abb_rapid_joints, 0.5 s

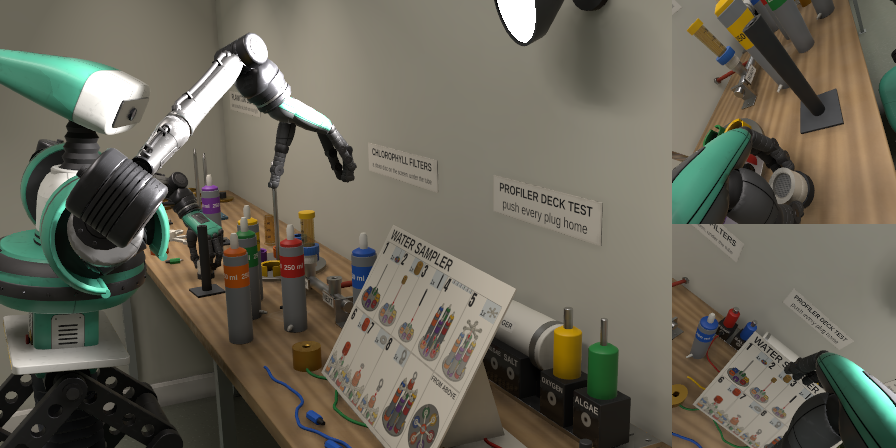R joints 33 110 20 124 110 -86 38, 354 -297 387, 0 0 -100, 100 0 0, 96, tips 15 -12 123, 21 106 124, 4 106 125, -13 107 122, -28 104 102. L joints 51 98 -65 85 137 -64 -89, 381 516 35, 0 1 -100, -50 87 1, 33, tips 15 -21 125, 24 -68 126, 7 -70 125, -10 -40 66, -21 -39 59. Torso joints 251. Base. Camera -139 -1523 623, 39 89 -23, 91 -41 -4
T_ROB_R: MoveAbsJ [32.7,109.5,19.6,123.8,110.3,-85.8,38.2], vmax, fine, tool0;
T_ROB_R: g_MoveTo 96.0;
T_ROB_R: Set_thumb [14.9,-12.0,123.1];
T_ROB_R: Set_index [21.1,105.6,124.2];
T_ROB_R: Set_middle [3.9,106.3,125.3];
T_ROB_R: Set_ring [-12.6,106.7,121.6];
T_ROB_R: Set_little [-28.2,104.3,102.2];
T_ROB_L: MoveAbsJ [51.0,97.5,-64.7,84.7,136.9,-63.9,-88.9], vmax, fine, tool0;
T_ROB_L: g_MoveTo 33.0;
T_ROB_L: Set_thumb [15.0,-20.8,124.7];
T_ROB_L: Set_index [24.1,-67.8,125.8];
T_ROB_L: Set_middle [6.5,-69.8,125.5];
T_ROB_L: Set_ring [-9.9,-40.1,65.6];
T_ROB_L: Set_little [-21.1,-38.8,59.1];
Set_torso [250.7];
Set_base [0.0,0.0,0.0];

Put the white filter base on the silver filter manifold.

T_ROB_R: MoveAbsJ [32.9,109.4,19.5,123.8,110.3,-85.9,38.2], vmax, fine, tool0;
T_ROB_L: MoveAbsJ [52.5,100.0,-61.5,86.6,136.0,-67.5,-85.4], vmax, fine, tool0;
T_ROB_L: g_MoveTo 15.7;
T_ROB_L: Set_thumb [17.0,-43.8,118.7];
T_ROB_L: Set_index [22.0,-55.7,122.2];
T_ROB_L: Set_middle [5.9,-58.7,122.0];
T_ROB_L: Set_ring [-9.9,-40.0,60.6];
T_ROB_L: Set_little [-20.7,-39.0,54.4];
